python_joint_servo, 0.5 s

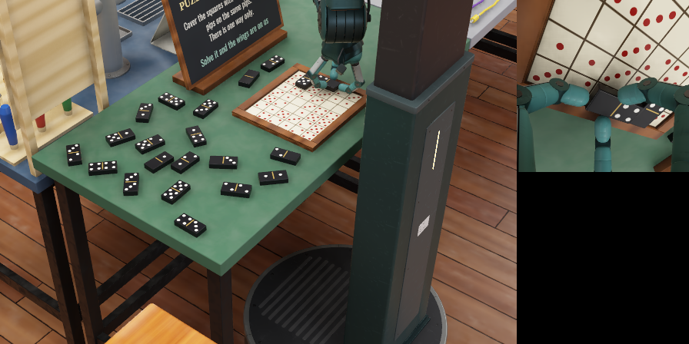R joints 49 -16 97 -24 -101 -52, 174 -146 18, 16 1 -99, 99 4 16, 33, tips 0 -25 136, 23 13 137, -21 12 137. Torso joints 835. Base. Camera -736 1297 1168, 47 -60 -64, -79 -62 0
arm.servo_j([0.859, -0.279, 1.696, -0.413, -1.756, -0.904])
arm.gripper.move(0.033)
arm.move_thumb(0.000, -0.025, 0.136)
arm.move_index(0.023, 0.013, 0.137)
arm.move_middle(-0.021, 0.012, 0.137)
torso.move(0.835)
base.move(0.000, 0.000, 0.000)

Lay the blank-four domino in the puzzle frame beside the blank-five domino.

arm.servo_j([0.863, -0.269, 1.677, -0.413, -1.745, -0.903])
arm.gripper.move(0.019)
arm.move_thumb(0.000, -0.026, 0.136)
arm.move_index(0.020, 0.011, 0.135)
arm.move_middle(-0.019, 0.011, 0.135)
